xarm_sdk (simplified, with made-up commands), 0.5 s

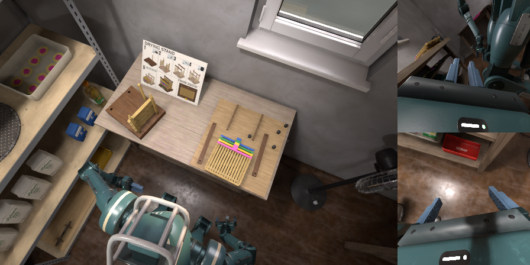R 278 -268 111, 52 11 -85, 48 -86 18, 110. L 167 298 393, 17 -98 4, -58 -13 -81, 23. Base. Camera 179 -98 1850, 31 16 -93, 47 -88 0
right.set_servo_cartesian([277.8, -268.4, 111.0, 167.8, -29.8, 35.5])
right.set_gripper_position(850)
left.set_servo_cartesian([167.2, 298.3, 393.4, -87.2, -36.1, -171.9])
left.set_gripper_position(174)
base.move(0.0, 0.0, 0.0)

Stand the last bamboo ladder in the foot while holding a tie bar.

right.set_servo_cartesian([309.7, -250.2, 122.5, 164.0, -32.2, 41.6])
right.set_gripper_position(555)
left.set_servo_cartesian([167.1, 298.1, 392.9, -87.2, -36.1, -171.9])
